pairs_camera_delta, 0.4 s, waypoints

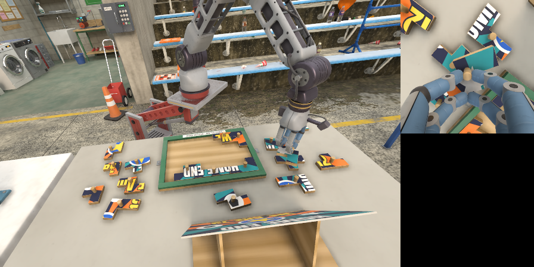R 301 40 627, 7 78 62, -73 47 -50, 9, tips 19 -12 147, 18 13 146, -18 6 144, -18 -6 144. Base. Camera 1335, -8 -79 -61

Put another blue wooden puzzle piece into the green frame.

position x=-79 y=-21 z=+37 rotation rx=-1.1 ry=-14.1 rz=-10.0 grip=-9 thumb thumb_x=+0 thumb_y=+7 thumb_z=-3 index index_x=+0 index_y=-10 index_z=-4 middle middle_x=+0 middle_y=-5 middle_z=-2 ring ring_x=+0 ring_y=+5 ring_z=-2 | base forward=+0 left=+0 turn_left=+0.0
